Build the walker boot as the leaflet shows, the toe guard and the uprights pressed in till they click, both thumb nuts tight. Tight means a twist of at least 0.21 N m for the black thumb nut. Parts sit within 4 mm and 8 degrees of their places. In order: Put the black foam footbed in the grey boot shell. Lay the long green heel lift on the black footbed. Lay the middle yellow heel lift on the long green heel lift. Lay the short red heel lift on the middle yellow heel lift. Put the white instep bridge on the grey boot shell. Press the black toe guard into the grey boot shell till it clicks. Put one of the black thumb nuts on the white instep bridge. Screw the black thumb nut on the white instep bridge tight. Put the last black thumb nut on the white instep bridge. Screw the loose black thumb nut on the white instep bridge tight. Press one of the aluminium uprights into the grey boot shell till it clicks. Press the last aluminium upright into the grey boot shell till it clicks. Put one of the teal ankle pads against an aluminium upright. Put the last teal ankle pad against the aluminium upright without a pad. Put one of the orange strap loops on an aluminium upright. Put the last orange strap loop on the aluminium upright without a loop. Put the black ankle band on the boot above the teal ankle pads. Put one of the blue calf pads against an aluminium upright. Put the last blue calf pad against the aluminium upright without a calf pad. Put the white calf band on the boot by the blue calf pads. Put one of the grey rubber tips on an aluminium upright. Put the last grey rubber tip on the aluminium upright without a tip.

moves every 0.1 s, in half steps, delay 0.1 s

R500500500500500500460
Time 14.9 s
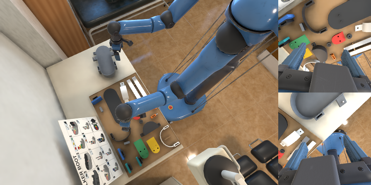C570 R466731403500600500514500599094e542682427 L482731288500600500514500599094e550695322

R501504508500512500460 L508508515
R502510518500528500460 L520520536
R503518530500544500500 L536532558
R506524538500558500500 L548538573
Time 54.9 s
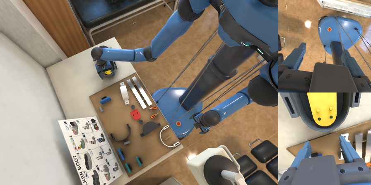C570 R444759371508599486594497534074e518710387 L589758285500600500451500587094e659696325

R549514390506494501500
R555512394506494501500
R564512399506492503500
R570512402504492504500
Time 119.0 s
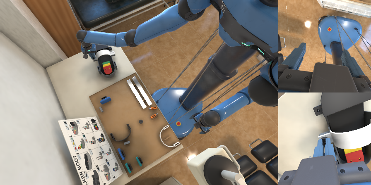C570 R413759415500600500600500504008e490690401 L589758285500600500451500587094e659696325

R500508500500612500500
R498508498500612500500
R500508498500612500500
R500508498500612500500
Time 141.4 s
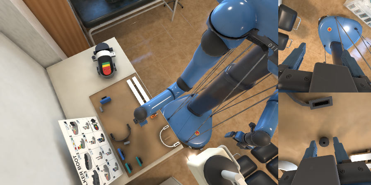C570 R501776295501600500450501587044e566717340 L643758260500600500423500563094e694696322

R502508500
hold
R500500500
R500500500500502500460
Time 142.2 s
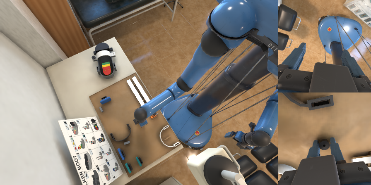C570 R501778295500600500450500587026e566717340 L643758260500600500423500563094e694696322

hold
R500498500
R500486500
R500472500
R500460500
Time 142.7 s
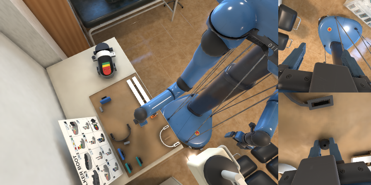C570 R501777295500600500450500587025e566717340 L643758260500600500423500563094e694696322

R500452500
R500458500
R500470500
R500484500
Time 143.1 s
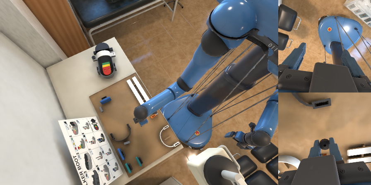C570 R501768295500600500450500587025e566717340 L643758260500600500423500563094e694696322

hold
hold
R481500510500516500500
R458500521500536500500
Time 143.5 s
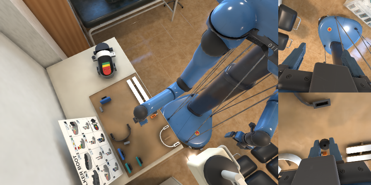C570 R501766295500600500450500587025e566717340 L643758260500600500423500563094e694696322

R441502530500550500500
R430502540502560502500
R425500548502566502500
R423498554500568500500
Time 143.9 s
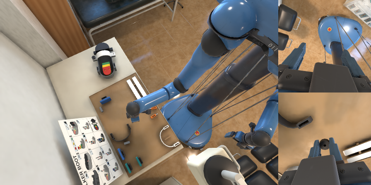C570 R489766301500600500484500599025e559716338 L643758260500600500423500563094e694696322

R426496560500570500500
R429494566500570502500
R431492574500570502500
R434492577502570500500
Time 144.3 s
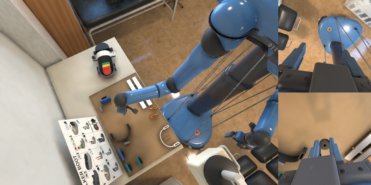C570 R472765315500600500537500593025e548714338 L643758260500600500423500563094e694696322

R438492581502568500500
R443490587500568502500
R447488592500570502500
R452486596502570500500
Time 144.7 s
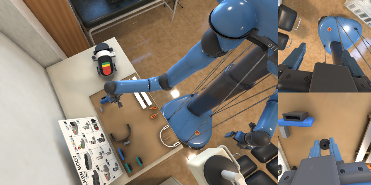C570 R459764330500600500575500566025e537710341 L643758260500600500423500563094e694696322

R456486599502568500500
R461486603500568502500
R467484608500570502500
R474482611502570500500
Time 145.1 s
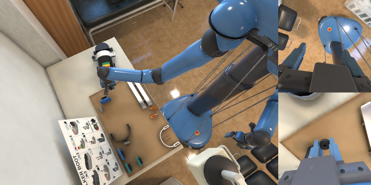C570 R448761355500600499599500511025e528705349 L643758260500600500423500563094e694696322

R482480613502568500500
R488480614500568500500
R494480617500570500500
R499478619502570500500
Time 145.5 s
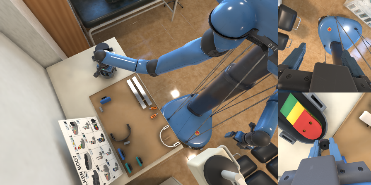C570 R443757380500600499591500458025e521699360 L643758260500600500423500563094e694696322

R507476618502568502500
R514476615502566502500
R520478611500564500500
R519478601500556500500
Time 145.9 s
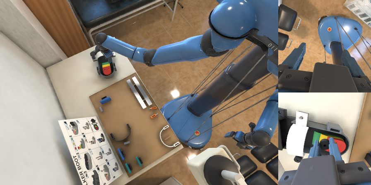C570 R445752407500600500557500418025e517693372 L643758260500600500423500563094e694696322

R516482575502542500500
R513488547502528500500
R506496521
R501498506500502500500
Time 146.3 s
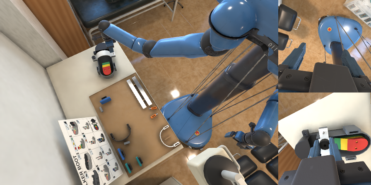C570 R448749424500600500526500404025e516688381 L643758260500600500423500563094e694696322

R500498498500500500500
hold
hold
R502512500
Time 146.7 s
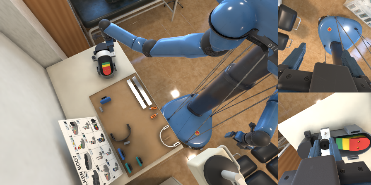C570 R449748424500600500525500403025e516687382 L643758260500600500423500563094e694696322

R502526498
R504534498500502500500
R504534498
R504528500500502500500
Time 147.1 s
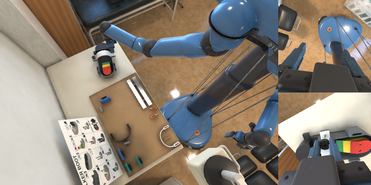C570 R449753424500600500525500403025e516687381 L643758260500600500423500563094e694696322

R502518500
hold
hold
hold
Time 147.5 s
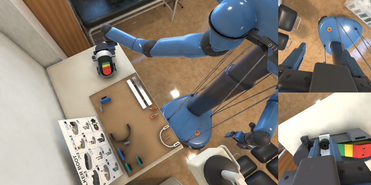C570 R450758424500600500524500403025e516687382 L643758260500600500423500563094e694696322

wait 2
R500500500
R500502500
R500504500
R500506500
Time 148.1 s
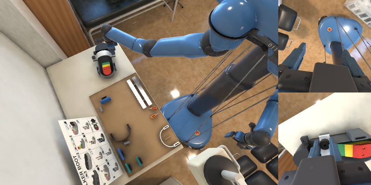C570 R450758424500600500524500403025e516687382 L643758260500600500423500563094e694696322

R500508500
R500510500
R500510500
R500508500
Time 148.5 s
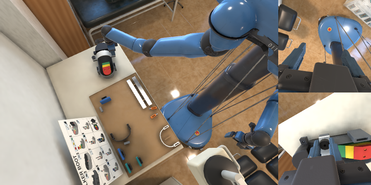C570 R450760424500600500524500403025e516687382 L643758260500600500423500563094e694696322

R500504498
hold
hold
R500504498500500500514
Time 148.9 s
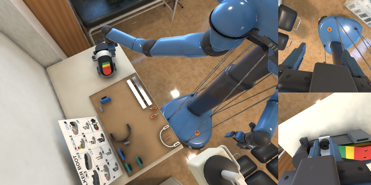C570 R450761424500600500524500403025e516687382 L643758260500600500423500563094e694696322

R500504498498500500508
hold
R500504498500500500500
hold
hold
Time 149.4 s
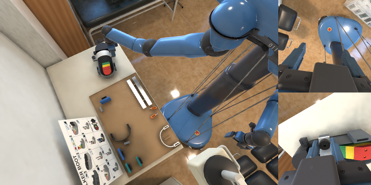C570 R450761424500600500524500403033e516687382 L643758260500600500423500563094e694696322

R500492500
R502480502
R502478502
R500484502
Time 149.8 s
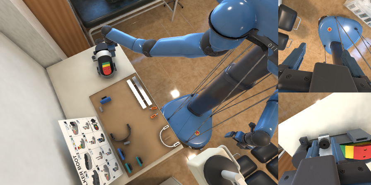C570 R450759424500600500524500403033e516687382 L643758260500600500423500563094e694696322

R500492500500500500476
hold
hold
hold
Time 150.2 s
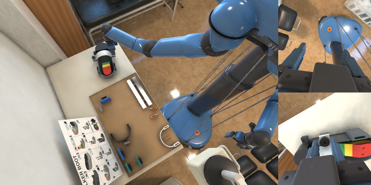C570 R450757424500600500524500403026e517688381 L643758260500600500423500563094e694696322

hold
hold
R500500500500474500500
R500502500500430500500
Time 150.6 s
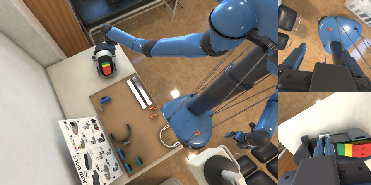C570 R450757424500600500524500403008e517688381 L643758260500600500423500563094e694696322

R500504500500400500500
R500502500500392500500
R500500500500390500500
R500500500500390500500
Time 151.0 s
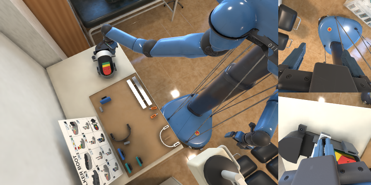C570 R450758424500600500579500438008e517688382 L643758260500600500423500563094e694696322

R500500500500390500500
R500498500500390500500
R500498500500390500500
R500500500500390500500
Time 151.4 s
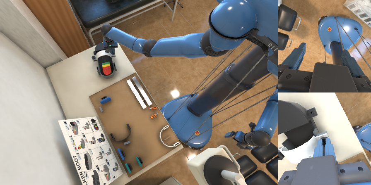C570 R450758424500600500598500518008e516687382 L643758260500600500423500563094e694696322

R500500500500390500500
R500500500500390500500
R500500500500390500500
R500498500500390500500
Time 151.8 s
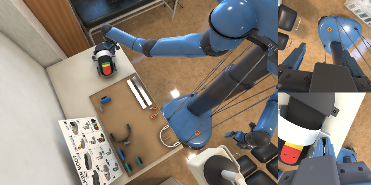C570 R450758424500600500552500586008e516687382 L643758260500600500423500563094e694696322

R500498500500390500500
R500500500500390500500
R502500500502390500500
R502498500502390500500
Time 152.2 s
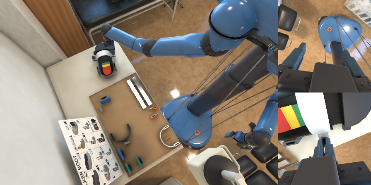C570 R449758424500600499470501596008e516687382 L643758260500600500423500563094e694696322

R500500498500390500500
R500500500500390500500
R500500500500392500500
R500500500500392500500
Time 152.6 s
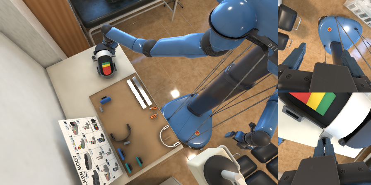C570 R450758424500600500409500541008e516687382 L643758260500600500423500563094e694696322

R500498500500416500500
R500498500500460500500
R500500500500490500500
hold
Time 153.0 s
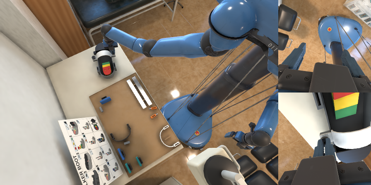C570 R450758424500600500401500484008e516687382 L643758260500600500423500563094e694696322

hold
R500504500
R500510500500508500500
R500510500500548500500
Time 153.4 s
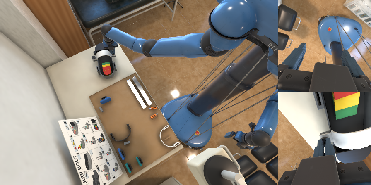C570 R450758424500600500401500484008e516687382 L643758260500600500423500563094e694696322

R500510500500590500500
R500510500500610500500
R500510500500616500500
R500510500500616500500
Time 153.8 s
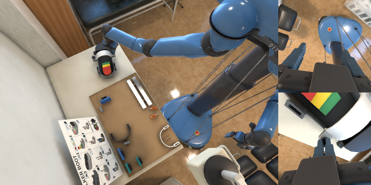C570 R450758424500600500413500549008e516687382 L644758260500600500423500563094e694696322

R500510500500616500500
R500510500500616500500
R500510500500614500500
R500510500500614500500
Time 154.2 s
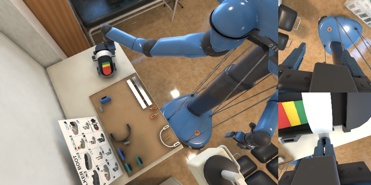C570 R450758424500600500481500598008e516687382 L644758260500600500423500563094e694696322

R500510500500616500500
R500510500500616500500
R500510500500614500500
R500510500500616500500
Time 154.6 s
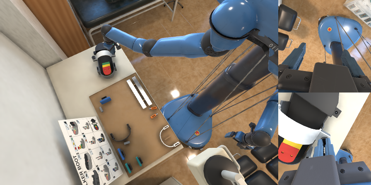C570 R450758424500600500563500578008e516687382 L644758260500600500423500563094e694696322

R500510500500616500500
R500510500500616500500
R500510500500614500500
R500510500500614500500
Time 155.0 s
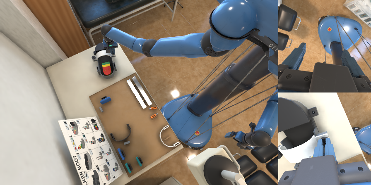C570 R449758424500600500600500502008e516687382 L644758260500600500423500563094e694696322

R502510500500616500500
R502510500500616500500
R502510500500614500500
R502510500500616500500
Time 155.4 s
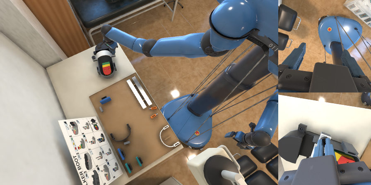C570 R449758424500600500566500425008e516687382 L644758260500600500423500563094e694696322

R502510500500616500500
R502510500500614500500
R502510500500606500500
R502510500500568500500
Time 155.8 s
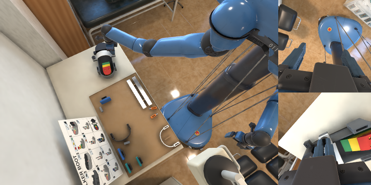C570 R449758424500600500486500401008e516687382 L644758260500600500423500563094e694696322

hold
hold
R500510500500502498500
hold
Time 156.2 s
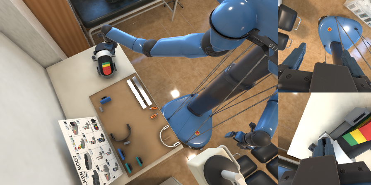C570 R449758424500600500467500406008e516687382 L644758260500600500423500563094e694696322

hold
R502504500
R502498500500492500500
R502498500500452500500
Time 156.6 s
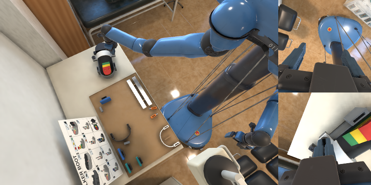C570 R450758424500600500467500406008e516687382 L643758260500600500423500563094e694696322

R500496500500410500500
R500496500500390500500
R500498498500386500500
R500500500500386500500
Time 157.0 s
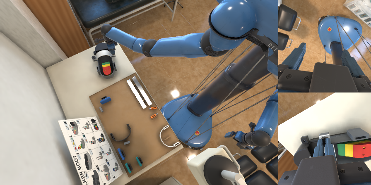C570 R450758424500600500523500403008e516687382 L643758260500600500423500563094e694696322

R500500500500386500500
R500500500500386500500
R500500500500388500500
R500500500500386500500
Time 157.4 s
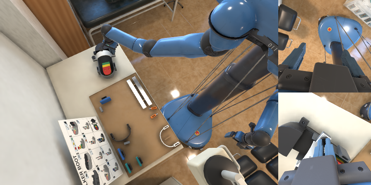C570 R449758424500600500594500465008e516687382 L643758260500600500423500563094e694696322

R502500500500386500500
R502500500500388500500
R500500500500388500500
R500500500500386500500
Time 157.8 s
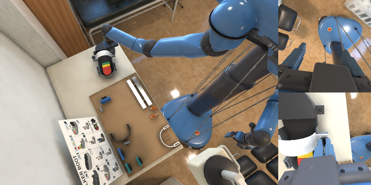C570 R450758424500600500592500539008e517688381 L643758260500600500423500563094e694696322

R500500500500386498500
R500500500500386498500
R500498500500386500500
R500498500500386500500
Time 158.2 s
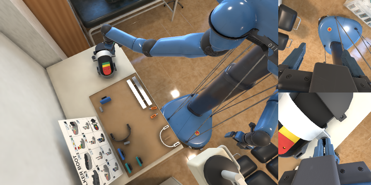C570 R450758424500600500518500598008e516687382 L643758260500600500423500563094e694696322

R500500500500388500500
R500500500500388500500
R500500500500386500500
R500498500500386500500
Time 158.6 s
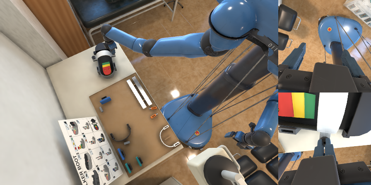C570 R450758424500600500437500577008e516687382 L643758260500600500423500563094e694696322

R500498500500388500500
R500500498500386500500
R500500498500394500500
R500500500500434500500
